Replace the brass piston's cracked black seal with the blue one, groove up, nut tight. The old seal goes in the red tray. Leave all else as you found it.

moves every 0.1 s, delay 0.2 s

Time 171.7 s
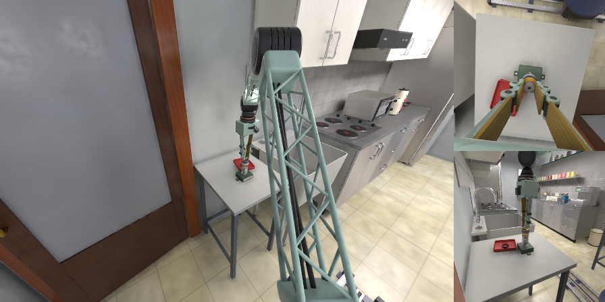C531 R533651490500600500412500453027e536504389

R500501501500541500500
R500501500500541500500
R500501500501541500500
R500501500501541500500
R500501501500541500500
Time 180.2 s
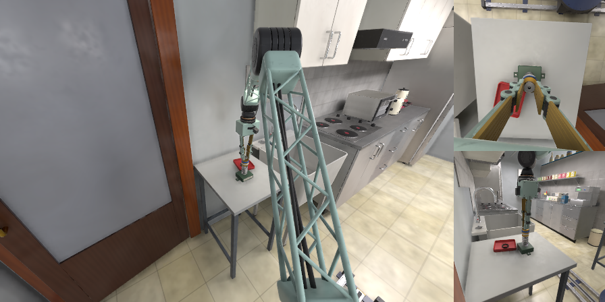C531 R533652490500600500408500460027e536504390

R500500500500540500500
R500500500500540500500
R500500500500540500500
R500500500500540500500
R500500500500540500500
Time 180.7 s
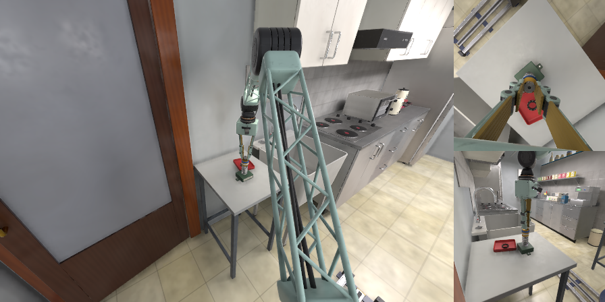C531 R533652490500600500406500534027e536504390

R500500500500540500500
R500501500500540500500
R500501500500541500500
R500501500500541500500
R500501500500540500500
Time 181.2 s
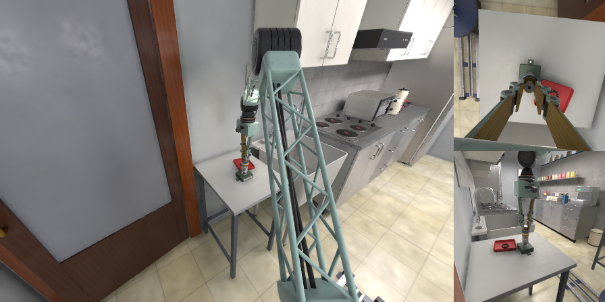C531 R533652490500600500456500590027e536504390

R500501500500540500500
R501501500500540500500
R501501500500540500500
R500501500500540500500
R500501500500540500500
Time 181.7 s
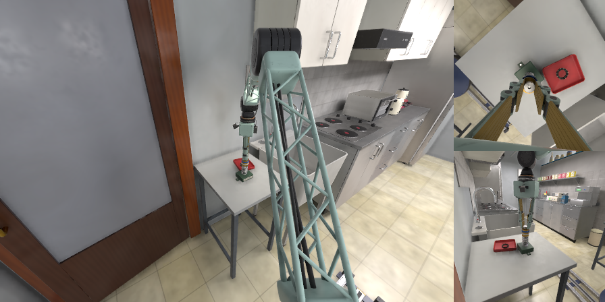C531 R533652490500600500530500595027e536504390

R500501500500540500500
R500501500501540500500
R500501500501540500500
R500501500500535500510
R500501500499520500509
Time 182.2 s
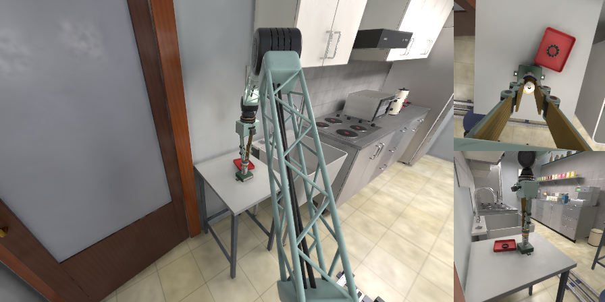C531 R533652490500600501588500548027e536504390

R500501500500506500500
hold
R500499500500494500500
R500499500500479500500
R500500500500466500500
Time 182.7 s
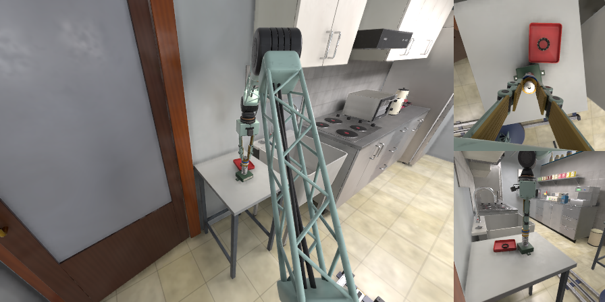C531 R533652490500600500597500525037e536504390

R500500500500461500500
R500500500500460500500
R500500500500460500500
R500500500500460500500
R500501500500460499500
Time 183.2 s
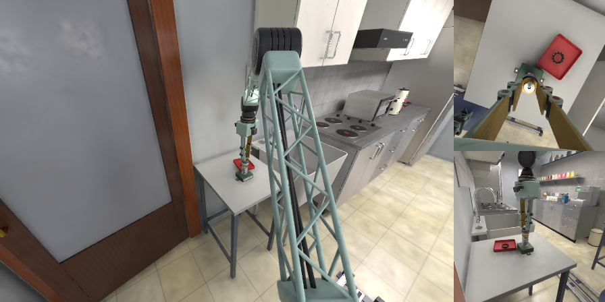C531 R533652490500600500562500578037e536504390

R500500500500460499500
R500499500500460500500
R500500500500460500500
R500500500500460500500
R500500500500460500500
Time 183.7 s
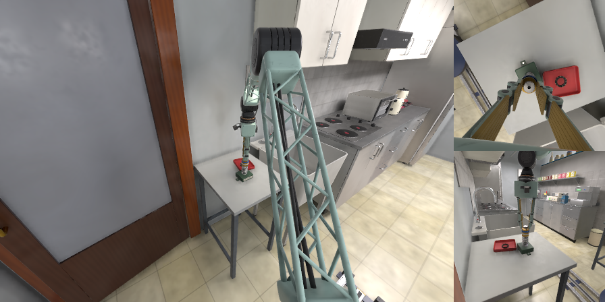C531 R533652490500600500491500600037e536504390

R501500500500460500500
R500500500500460500500
R499500500500460500500
R500500500500460499500
R500500500500460499500
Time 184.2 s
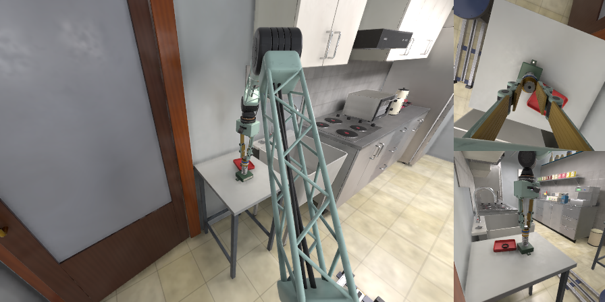C531 R533652490500600501425499566037e536504390

R500500500500461500500
R500500500500460500500
R500500500500460500500
R500500500500460500500
R500500500500460500500
